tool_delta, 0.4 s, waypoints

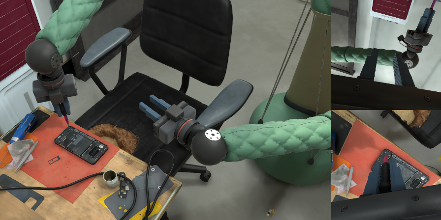R -315 730 660, 0 100 0, 96 0 27, 15. L -51 638 602, -72 0 70, -70 0 -72, 28. Camera 817, -1 74 67, 100 1 0

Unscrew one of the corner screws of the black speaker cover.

R501500502500500397485 L500500501500500500500
